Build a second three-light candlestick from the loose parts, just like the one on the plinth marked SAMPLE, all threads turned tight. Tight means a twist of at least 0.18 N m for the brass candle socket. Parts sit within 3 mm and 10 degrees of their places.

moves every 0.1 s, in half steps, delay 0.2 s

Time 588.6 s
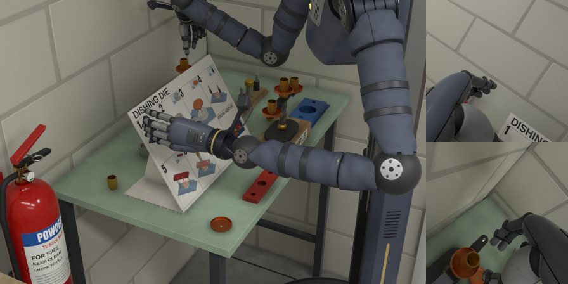C531 R475693724500600500523500597036t515521624i524573625m506573626r490541566l479539559e540679680 L471673568458518589588532535096t515512623i521394624m504394625r487393622l472396602e583665499

Rt500484502i496518502m499479483
Rt500475500i494525500m499474466
Rt500474498i493523497m500480459
Rt501481497i495515496m501492468
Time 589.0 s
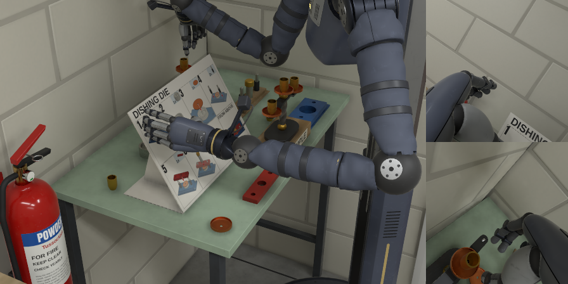C531 R475693724500600500523500597042t515515626i523581627m506564620r490541566l479539559e540679680 L471673568458518589588532535096t515512623i521394624m504394625r487393622l472396602e583665499

Rm501498487
Rm501499494
Rm500499497
hold
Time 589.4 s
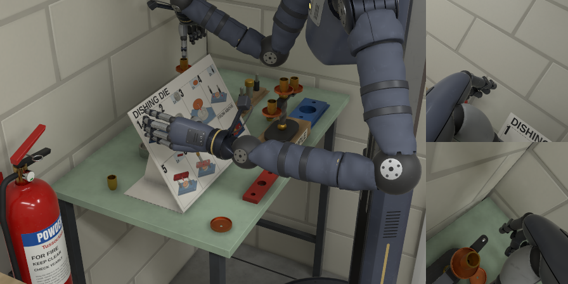C531 R475693724500600500523500597070t515489623i516605624m506544578r490541566l479539559e540679680 L471673568458518589588532535096t515512623i521394624m504394625r487393622l472396602e583665499

R502500502500498500500t500503501i500497501
R505496508502486498500
R509492513504474498500t500503501i500497501
R514492517506468495500e531506509
